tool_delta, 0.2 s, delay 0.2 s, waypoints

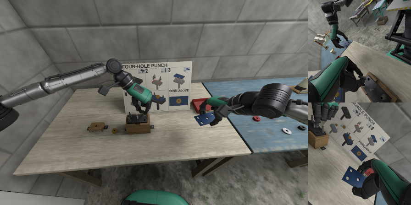R 227 361 271, 0 100 1, -27 -1 96, 45, tips 15 16 124, 24 76 125, 6 76 126, -10 43 56, -22 42 51. L -53 362 307, -1 100 -1, -96 -1 27, 0, tips 15 -35 123, 17 -54 125, 7 -45 63, -10 -42 56, -22 -42 51. Base. Head 5 37. Camera 517, -1 70 71, 100 1 0

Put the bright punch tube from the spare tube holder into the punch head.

R501500499500500501486t501521496i499490498m499490498r500499500l500500500 L500500523500500500501t501491497i501511496m500500500r500501501l500500500 B500500500
